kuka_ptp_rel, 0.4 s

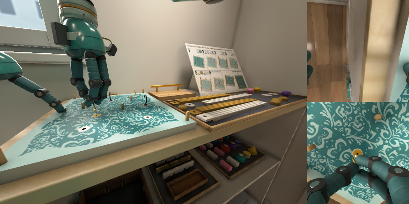R joints 127 44 -85 105 -77 80 43, 439 7 862, -3 4 -100, -73 -69 0, 0, tips 0 -7 146, 12 5 147, -12 4 146. L joints 95 69 -59 109 -89 84 -28, 504 167 817, 2 -17 -99, 2 -99 17, 126, tips 0 75 145, 12 -74 147, -12 -74 147. Torso joints 357. Base. Head -23 17. Camera 176 -36 924, 88 -37 -29, -39 -92 0

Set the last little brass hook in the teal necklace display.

R: PTP_REL {A1 -0.28, A2 0.16, A3 -0.08, A4 0.11, A5 -0.17, A6 -0.28, A7 0.03}
L: GRIP(117.3)
